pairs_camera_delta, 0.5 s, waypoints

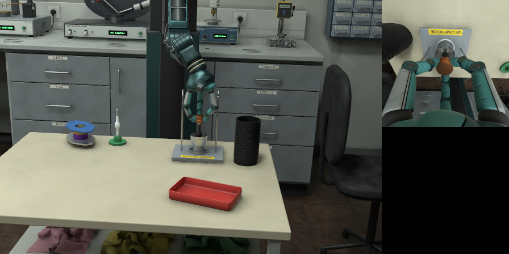R 29 -33 1662, -3 95 30, -85 -18 50, 24, tips 0 -21 152, 17 10 152, -18 10 152. Base. Camera 602, 3 -95 -30

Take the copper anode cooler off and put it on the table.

position x=+1 y=-2 z=-1 rotation rx=-0.1 ry=+0.0 rz=+0.0 grip=-15 thumb thumb_x=+0 thumb_y=+16 thumb_z=-8 index index_x=-21 index_y=-12 index_z=-13 middle middle_x=+22 middle_y=-13 middle_z=-13
